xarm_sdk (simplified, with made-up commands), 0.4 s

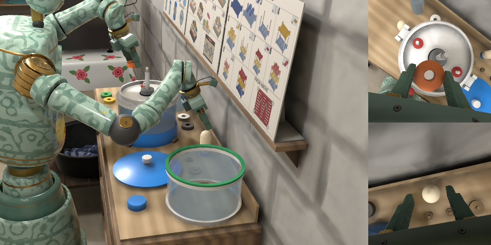R 638 -222 138, 43 1 -90, 0 -100 -1, 56. L 421 -13 299, 36 17 -92, 40 -92 -2, 48. Base. Camera 222 -1633 848, 21 87 -44, 97 -23 2
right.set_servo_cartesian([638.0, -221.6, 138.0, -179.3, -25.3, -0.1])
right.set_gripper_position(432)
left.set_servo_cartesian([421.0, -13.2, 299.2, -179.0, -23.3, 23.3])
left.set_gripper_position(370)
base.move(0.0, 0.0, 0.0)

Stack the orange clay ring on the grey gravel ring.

right.set_servo_cartesian([638.5, -220.1, 138.8, -179.3, -25.2, -0.1])
left.set_servo_cartesian([427.3, -33.2, 306.2, -179.6, -24.3, 19.6])
left.set_gripper_position(295)
base.move(0.2, 0.1, 0.0)
